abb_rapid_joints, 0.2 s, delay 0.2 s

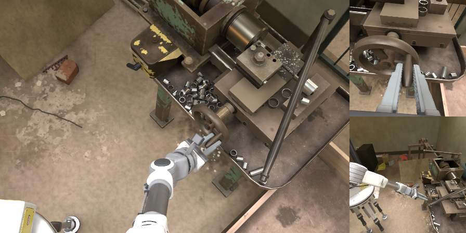R joints 0 68 41 105 10 -32 127, 545 386 954, 56 57 -60, 71 -71 0, 19. Torso joints 426. Camera 438 98 1895, -1 36 -93, 100 6 1
MoveAbsJ [-0.4,67.6,41.4,104.6,9.9,-32.0,127.3], vmax, fine, tool0;
g_MoveTo 19.2;
Set_torso [426.4];

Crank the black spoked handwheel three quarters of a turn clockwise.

MoveAbsJ [0.2,69.1,41.1,103.7,8.6,-31.9,127.0], vmax, fine, tool0;
g_MoveTo 14.6;
